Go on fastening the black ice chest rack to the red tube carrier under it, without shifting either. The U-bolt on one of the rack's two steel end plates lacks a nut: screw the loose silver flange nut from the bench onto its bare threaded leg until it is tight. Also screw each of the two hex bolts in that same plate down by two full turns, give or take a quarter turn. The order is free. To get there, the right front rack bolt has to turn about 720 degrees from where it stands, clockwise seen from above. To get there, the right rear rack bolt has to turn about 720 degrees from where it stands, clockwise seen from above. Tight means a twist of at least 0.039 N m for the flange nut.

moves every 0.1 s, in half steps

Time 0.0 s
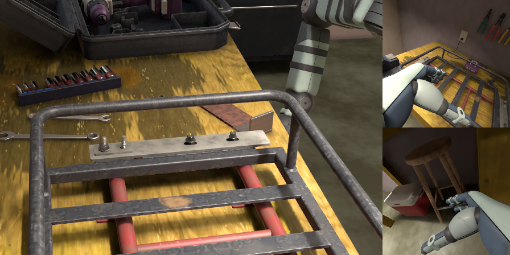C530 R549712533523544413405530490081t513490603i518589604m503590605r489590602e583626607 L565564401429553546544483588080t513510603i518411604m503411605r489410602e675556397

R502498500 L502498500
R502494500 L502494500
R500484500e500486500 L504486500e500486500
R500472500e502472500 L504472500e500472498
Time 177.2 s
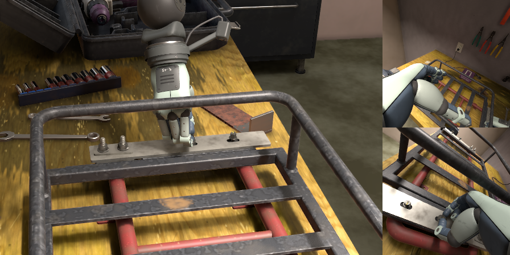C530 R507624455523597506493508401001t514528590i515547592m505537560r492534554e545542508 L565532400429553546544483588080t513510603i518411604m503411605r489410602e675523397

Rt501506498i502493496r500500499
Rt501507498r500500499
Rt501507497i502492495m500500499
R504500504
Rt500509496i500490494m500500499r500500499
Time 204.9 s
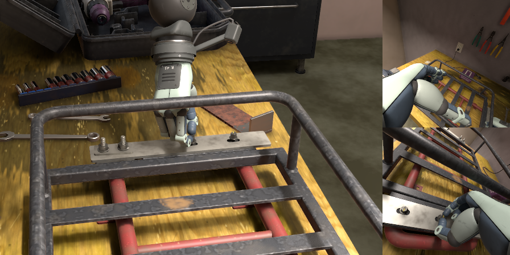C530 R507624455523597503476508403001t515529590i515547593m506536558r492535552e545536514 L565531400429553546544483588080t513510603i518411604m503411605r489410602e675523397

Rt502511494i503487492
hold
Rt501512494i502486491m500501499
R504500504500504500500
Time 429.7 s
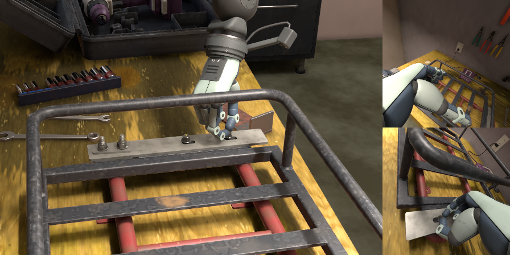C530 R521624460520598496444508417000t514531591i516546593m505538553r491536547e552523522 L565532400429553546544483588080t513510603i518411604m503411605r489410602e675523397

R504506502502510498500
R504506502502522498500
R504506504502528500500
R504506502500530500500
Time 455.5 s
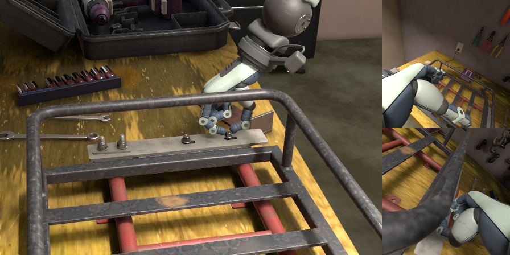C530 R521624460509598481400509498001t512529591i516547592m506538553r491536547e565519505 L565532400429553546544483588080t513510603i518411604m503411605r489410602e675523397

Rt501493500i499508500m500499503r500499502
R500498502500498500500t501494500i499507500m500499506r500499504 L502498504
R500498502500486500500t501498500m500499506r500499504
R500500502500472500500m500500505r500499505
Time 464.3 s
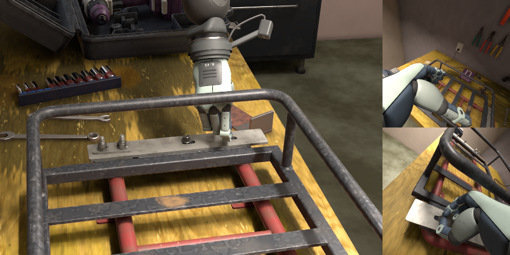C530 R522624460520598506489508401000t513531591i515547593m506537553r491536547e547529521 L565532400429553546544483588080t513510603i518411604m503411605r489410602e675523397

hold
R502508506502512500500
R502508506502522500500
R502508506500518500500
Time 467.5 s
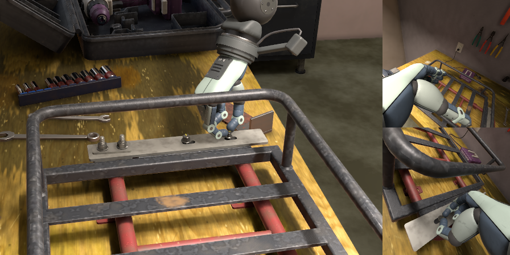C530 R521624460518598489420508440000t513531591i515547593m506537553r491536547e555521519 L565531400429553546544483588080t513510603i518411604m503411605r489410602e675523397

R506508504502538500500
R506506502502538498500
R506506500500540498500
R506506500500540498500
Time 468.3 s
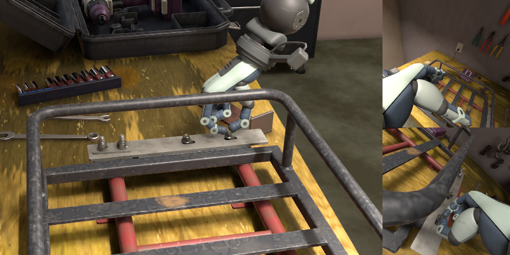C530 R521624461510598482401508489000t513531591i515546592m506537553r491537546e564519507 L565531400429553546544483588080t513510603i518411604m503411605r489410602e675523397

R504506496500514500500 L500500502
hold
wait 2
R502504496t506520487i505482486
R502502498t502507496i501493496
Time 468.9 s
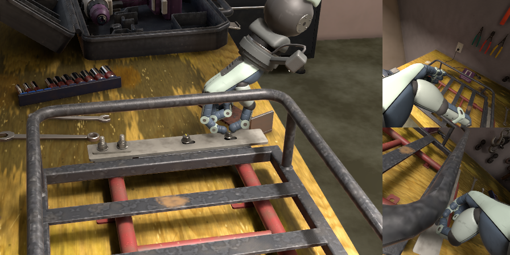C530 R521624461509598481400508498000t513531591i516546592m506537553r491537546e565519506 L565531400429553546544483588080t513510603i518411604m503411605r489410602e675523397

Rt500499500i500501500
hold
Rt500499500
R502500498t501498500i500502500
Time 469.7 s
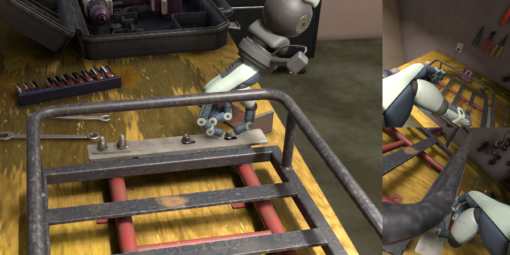C530 R522624460510598482401509492009t514523591i515554592m506537556r491536548e564519507 L565532400429553546544483588080t513510603i518411604m503411605r489410602e675523397

R500498502500450500500t501500500m499500505r500499505
R498498502498438500500t500501500m499500504r500499504
R498498500498430500500r500499504
R498498500500428500500m500500502
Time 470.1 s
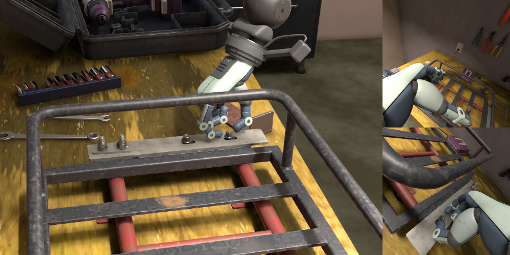C530 R522624460517598488414509450010t514524591i515555592m505536561r492534554e557520516 L565531400429553546544483588080t513510603i518411604m503411605r489410602e675523397

R500498500500430500500
R500498498498436500500
R502498500498450500500
R502498500500464500500
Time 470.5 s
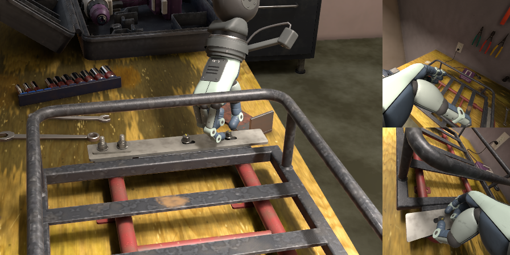C530 R521624460521598496443509418009t514524591i515555592m505536562r492534555e551523522 L565532400429553546544483588080t513510603i518411604m503411605r489410602e675523397

R500498502500482500500
hold
hold
hold
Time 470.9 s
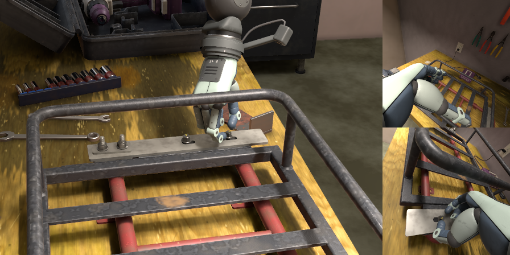C530 R521624460522598498453509412009t514524591i515555592m505536562r492534555e550524523 L565532400429553546544483588080t513510603i518411604m503411605r489410602e675523397

R502498500500492502500
R502498500500482502500
R502500500500478500500
R502500502500476500500
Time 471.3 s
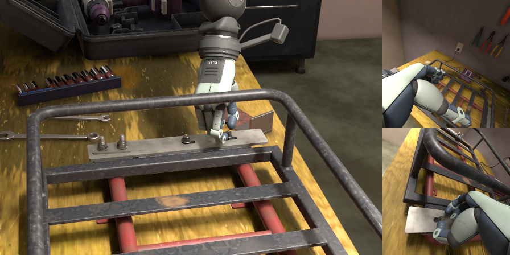C530 R522624459521598501465509407009t514524591i515555592m505536562r492534555e549525523 L565532400429553546544483588080t513510603i518411604m503411605r489410602e675523397

R502500502500478500500
R502498502500484500500
R502498502500492500500
hold
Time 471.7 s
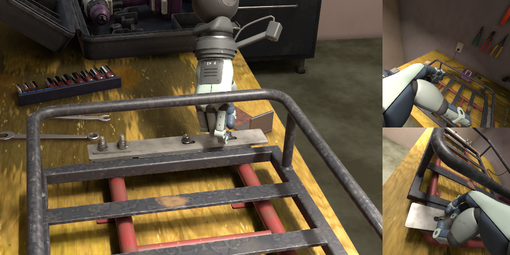C530 R522624460521598504475509404009t514524591i515555592m505536562r492534555e548527522 L565532400429553546544483588080t513510603i518411604m503411605r489410602e675523397

hold
R500500504t500503500i500496500
R498502504500502500500t500505500i500494500
Rt500504500i501494500
R502500502500502500500i501494500
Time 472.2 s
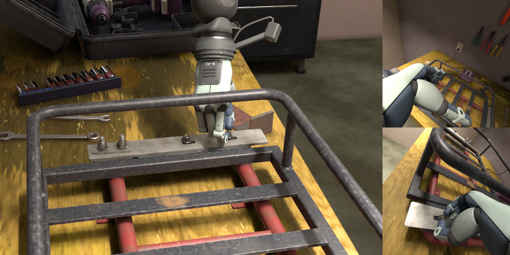C530 R521624460521598504474509404003t514528591i515551592m505536562r492534555e548527523 L565532400429553546544483588080t513510603i518411604m503411605r489410602e675523397

R502498502t500501500i501494500
Rt500501500i500494500
Rt500503500i500499499
Rt500504500
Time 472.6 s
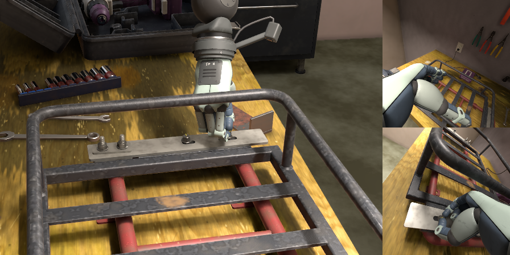C530 R521624460521598503473509404000t514529591i515547593m505536562r492534555e548527523 L565532400429553546544483588080t513510603i518411604m503411605r489410602e675523397

Rt500500499i500497498
Rt500503498i501493497m500500499
R502500502500508500500m500500498r500500499
R502500504500516500500t501504498
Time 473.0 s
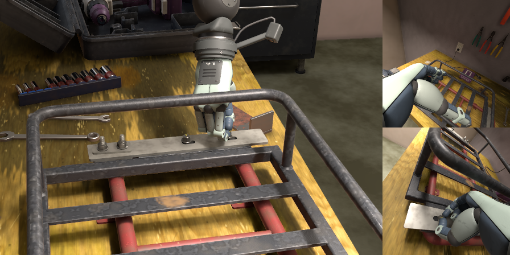C530 R521624460521598503469509405000t514530590i515546592m505536561r492534555e548527523 L565532400429553546544483588080t513510603i518411604m503411605r489410602e675523397

R504498504500518500500i501493496m500500498r500500498
R504498504500516500500t501506497
R504500504500510500500i502492495r500500498
hold
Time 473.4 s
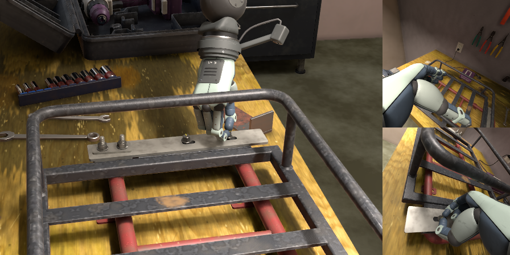C530 R521624460521598500460509409000t514530590i516546593m505536559r492534552e549525523 L565532400429553546544483588080t513510603i518411604m503411605r489410602e675523397

Rt502507496i502491494m500500499
hold
Rt501508496i500489494
R504498504t502509495i501489493m500500499r500500499
hold
Rt502510495i501487492
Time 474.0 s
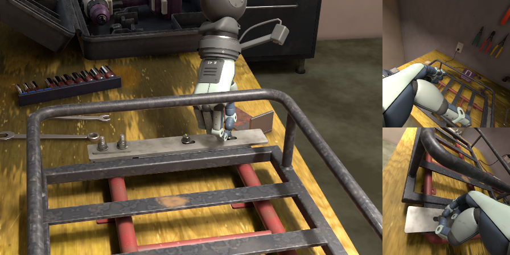C530 R521624460521598501460509409000t514530590i515546593m505536558r492534551e550525523 L565532400429553546544483588080t513510603i518411604m503411605r489410602e675523397

Rt503511494
Rt503512494i503486491m500501499
hold
Rt502513493i502485490r500501499
hold
Rt503514491i503484488m500500499
hold
Rt503515491i503483487
hold
Rt503516490i504482486r500500499
hold
Rt503517489i504481485m500500499
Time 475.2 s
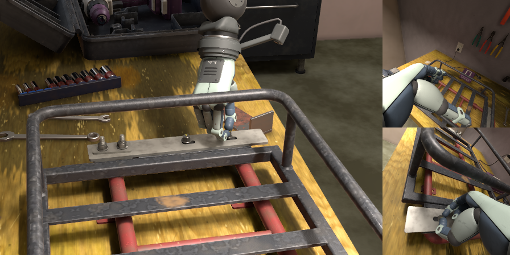C530 R521624460521598500460509409000t514530590i516546593m505537555r492535549e550525523 L565532400429553546544483588080t513510603i518411604m503411605r489410602e675523397

hold
Rt504518488i505480484
hold
Rt504519487i505479483m500500499r500500499
hold
Rt504520486i505479482
Rt505521485i506478481r500501499
hold
Rt505522484i506477479
hold
hold
Rt505523483i506476478m500501499
hold
Rt505523482i506476477r500500499
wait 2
R504502504500502500500
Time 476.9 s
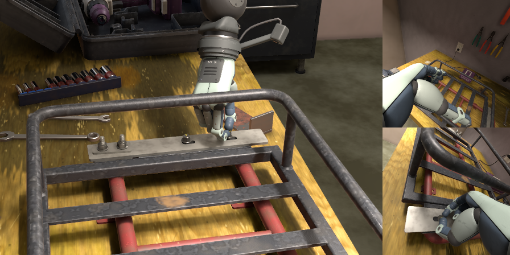C530 R521624460521598500460509409000t514531591i516546593m505538553r492536547e550525523 L565532400429553546544483588080t513510603i518411604m503411605r489410602e675523397

R504502504500504500500
R504504504500506500500
R504504504500508500500
R504504504500510500500
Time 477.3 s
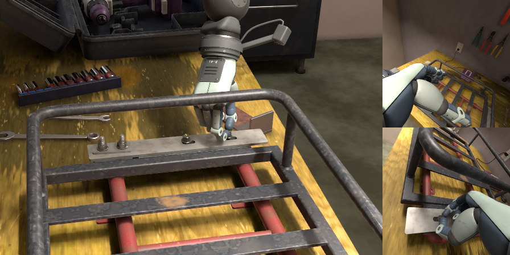C530 R521624460521598499456508411000t514531591i516546593m505538553r492536547e550525523 L565532400429553546544483588080t513510603i518411604m503411605r489410602e675523397

R504506504500512498500
R504506504502516498500
R504504504502516500500
R504504504500516500500
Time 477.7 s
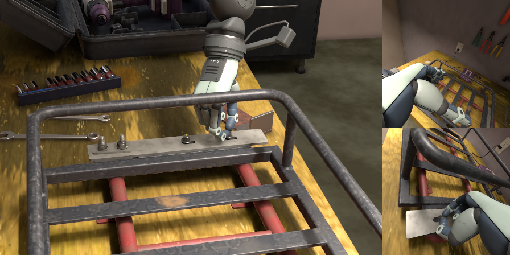C530 R521624460521598497447509416000t513531590i516546593m505538553r492536547e551524522 L565532400429553546544483588080t513510603i518411604m503411605r489410602e675523397

R504506504500516500500
R504506504500516500500
R504504504502518498500
R504506504502520498500
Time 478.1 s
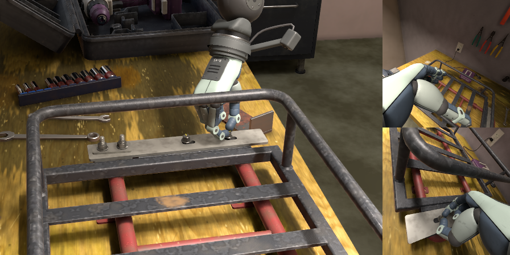C530 R521624460520598494437508423000t513531590i516546593m505538553r492536547e552522522 L565532400429553546544483588080t513510603i518411604m503411605r489410602e675523397

R504506504500520500500
R504504504500512500500
R504504504502504498500
R504506504502502498500
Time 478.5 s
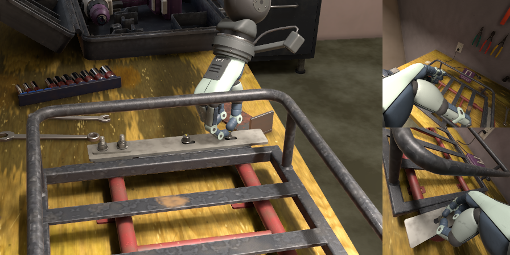C530 R521624460519598492430508429000t512531590i516546593m505538553r492536547e554522521 L565532400429553546544483588080t513510603i518411604m503411605r489410602e675523397

hold
hold
R504504504500506500500
R504504504500514500500
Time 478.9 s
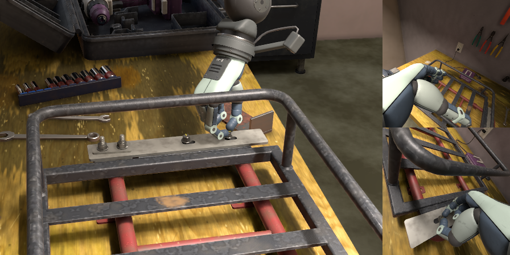C530 R521624460519598492429508430000t512531590i516546593m505538553r492536547e554521521 L565532400429553546544483588080t513510603i518411604m503411605r489410602e675523397

R504506504502518498500t508523482i507476476m500500499
R504506504502520498500
R504504504502522498500
R506504502500524498500
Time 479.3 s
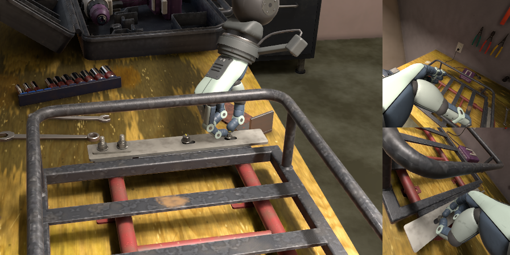C530 R521624460518598490420509440000t513531590i515546593m505538553r492536547e556520518 L565532400429553546544483588080t513510603i518411604m503411605r489410602e675523397

R506504502500524500500
R506504502502522500500
R506504502502520498500
R506504502500516498500
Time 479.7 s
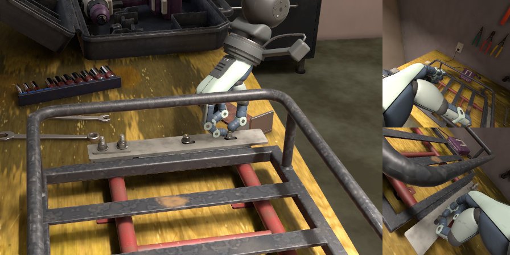C530 R521624460516598487411509456000t514531591i515546593m505538552r492536547e558519515 L565532400429553546544483588080t513510603i518411604m503411605r489410602e675523397

R504504502500510500500
hold
R504504500
hold
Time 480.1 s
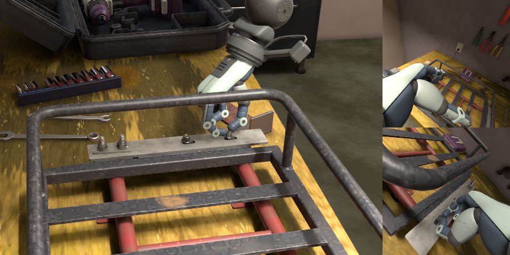C530 R521624460515598486409508459000t514531591i515546593m505538552r492536547e559519514 L565532400429553546544483588080t513510603i518411604m503411605r489410602e675523397

R504504500500502498500
R504504500500506498500
R506504500500512498500
R506504500500518500500
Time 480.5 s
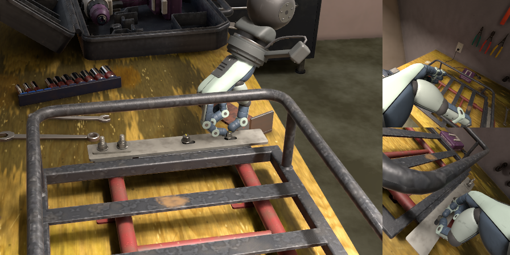C530 R521624460515598485407508465000t514531591i515546593m505538552r492536547e559519513 L565532400429553546544483588080t513510603i518411604m503411605r489410602e675523397

R506504500500520500500
R506504500502522498500
R506504500502524498500
R506504500500524498500
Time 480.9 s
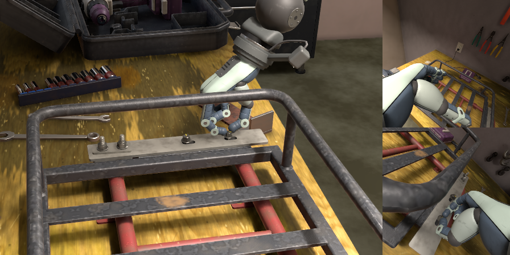C530 R521624461512598483402508481000t514531591i515546593m505538552r492536547e562519510 L565532400429553546544483588080t513510603i518411604m503411605r489410602e675523397

R506504500500522498500
R504504500500522498500
R504504500500522500500
R504504500500514500500
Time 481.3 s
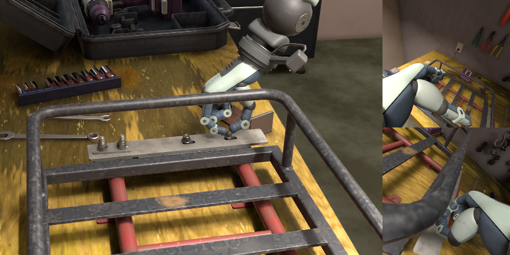C530 R521624461509598481400508495000t514531591i515546593m505538552r492536547e564519506 L565532400429553546544483588080t513510603i518411604m503411605r489410602e675523397

hold
R504504498500502498500
hold
hold
R502504500t506519488i505480484
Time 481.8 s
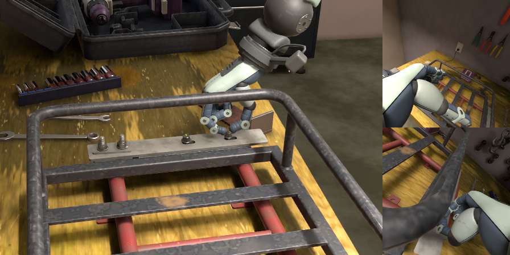C530 R521624461509598481400508498000t514530591i515546593m505538552r492536547e565519506 L565532400429553546544483588080t513510603i518411604m503411605r489410602e675523397

R500502502t502507497i502492496
Rt500499500i500501500
hold
Rt500499500i499502500
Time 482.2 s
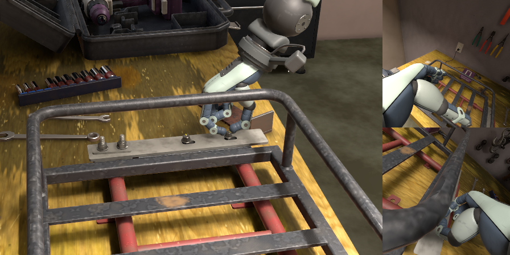C530 R521624461509598481400509498000t513529590i516547593m505538552r492536547e565519506 L565532400429553546544483588080t513510603i518411604m503411605r489410602e675523397

Rt500498500i499502500
Rt500496500i499503500
R502500502500498500500t501492500i499507499m500499503r500499502
R502498502500486500500i499507499m500499506r500499504
R500498502500472500500t501498500m500498506r500499504
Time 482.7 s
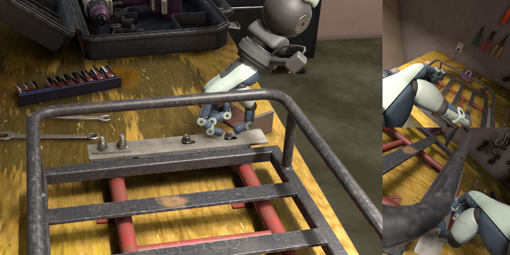C530 R521624460510598482401509493010t514523590i515553592m505537555r492535549e564519506 L565532400429553546544483588080t513510603i518411604m503411605r489410602e675523397

R500498502498458500500m500499506r500499505
R500498502498446500500m500500504r500499504
R498498502498438500500r500499504
R498498500500436500500m500501502
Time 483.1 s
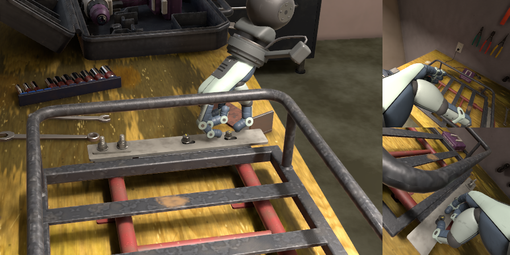C530 R522624460517598487411509456010t515523590i514555592m505536561r492534554e558519515 L565532400429553546544483588080t513510603i518411604m503411605r489410602e675523397

R500498500500434500500m500500501
R502498498498432500500
R502498498498432502500
R502498500500434502500
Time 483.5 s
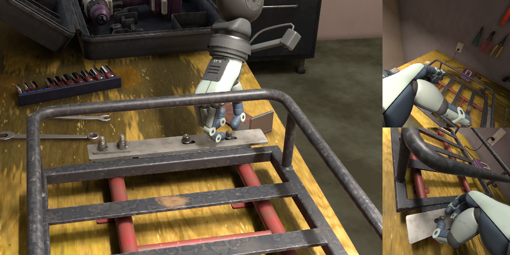C530 R522624460521598496444509418010t515524590i514555592m505536562r492534555e551523522 L565532400429553546544483588080t513510603i518411604m503411605r489410602e675523397

R502498500500440500500
R502498500500448500500
R502498500500462500500
R502498500500474500500
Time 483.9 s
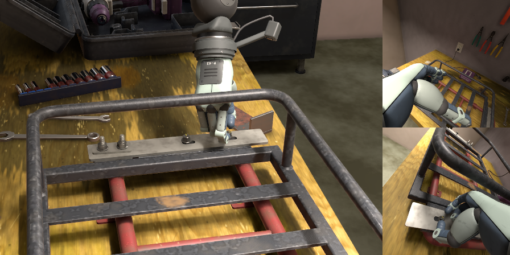C530 R522624460521598505479509403010t515524590i514555592m505536562r492534555e548527522 L565532400429553546544483588080t513510603i518411604m503411605r489410602e675523397

R502498500500486500500
R502500502
hold
hold
R500500502500498500500t500503500i501496500
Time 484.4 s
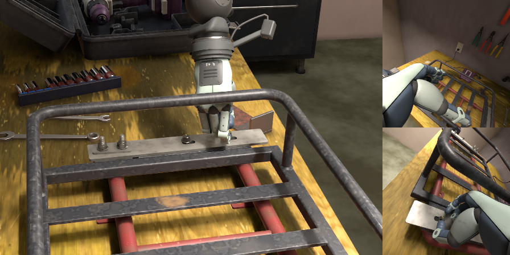C530 R522624460521598506485509401010t515524590i514555592m505536562r492534555e547528522 L565532400429553546544483588080t513510603i518411604m503411605r489410602e675523397

R498502504500496500500t500505500i501495500
Ri501495500
Ri500495500
Ri500495500
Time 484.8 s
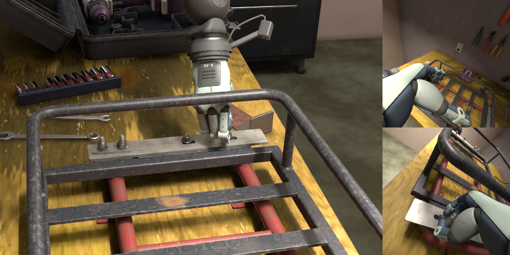C530 R521624460521598507487509401003t515528590i515550592m505536562r492534555e547529522 L565532400429553546544483588080t513510603i518411604m503411605r489410602e675523397

Rt500501500i501495500
Rt500502500i501494499
Rt500503500i500500499
Rt500504500
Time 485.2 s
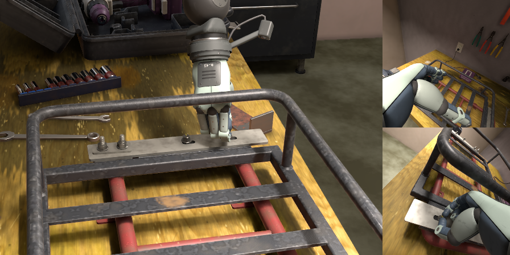C530 R521624460520598507487509401000t515529591i516546593m505536562r492534555e547529522 L565532400429553546544483588080t513510603i518411604m503411605r489410602e675523397

Rt500503498i501494497
R502500502498508500500m500500499r500500499
R502500502498516500500m500500498
R502498504500518500500t501504498r500501498
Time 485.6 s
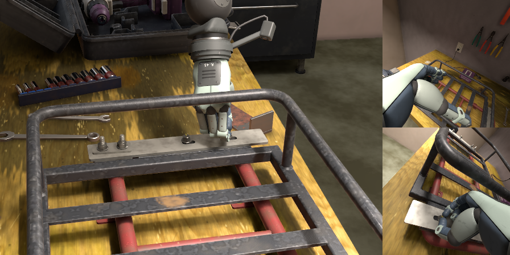C530 R521624460521598505483509402000t514530590i516546592m505536562r492534555e547528522 L565532400429553546544483588080t513510603i518411604m503411605r489410602e675523397

R504498504500516500500t501505498i501494497m500500498
R504498504500510500500t501506497i501492496r500500498
Rt501507497
Ri502491495m500500499r500500499
